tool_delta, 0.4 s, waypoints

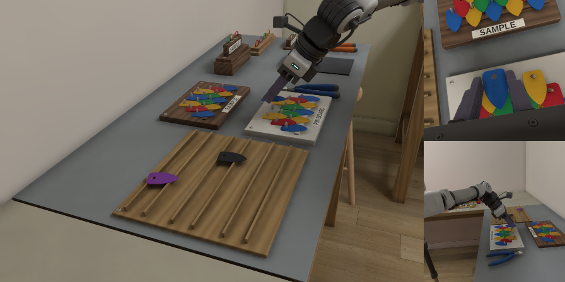R 121 365 835, -52 83 21, 39 1 92, 33. Camera 1230, -2 50 86, 100 4 0

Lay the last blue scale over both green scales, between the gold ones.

R486520505500499500496
